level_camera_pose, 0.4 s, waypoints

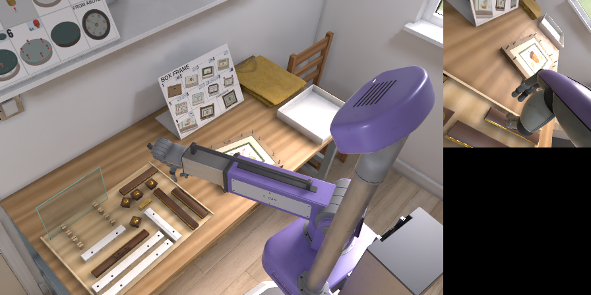R -82 1290 1031, -8 99 -15, 73 16 66, 32, tips 15 24 121, 24 72 123, 6 72 122, -9 31 78, -18 32 70. Base. Camera 1390, 5 73 68, 100 -6 0
R480822508492599485573516566032t500500500i500500500m500500500r500500500l500500500 B500500500

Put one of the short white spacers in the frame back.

R465824469500600499568500573037t500497501i500502500m500502500r500501500l500500501
